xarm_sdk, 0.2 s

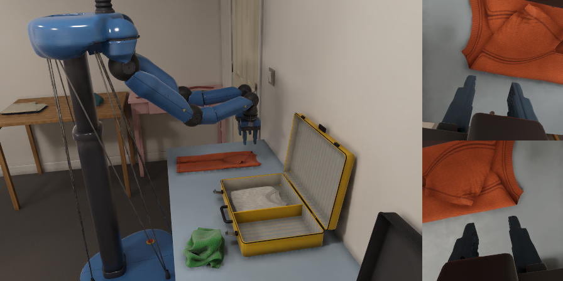R 640 -31 140, 1 7 -100, 99 -15 0, 41. L 657 92 140, -1 -7 -100, -99 15 0, 43. Base. Camera 100 -1505 831, 21 89 -40, 97 -24 -4
right.set_servo_cartesian([639.8, -31.4, 139.8, -179.8, -4.0, 81.2])
right.set_gripper_position(369)
left.set_servo_cartesian([657.0, 92.5, 140.3, -180.0, -4.1, -98.7])
left.set_gripper_position(385)
base.move(0.0, 0.0, 0.0)

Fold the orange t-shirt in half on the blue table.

right.set_servo_cartesian([640.1, -31.4, 120.3, -179.8, -4.0, 81.2])
left.set_servo_cartesian([657.3, 92.5, 119.9, -179.9, -4.1, -98.7])
base.move(0.0, -0.1, 0.0)
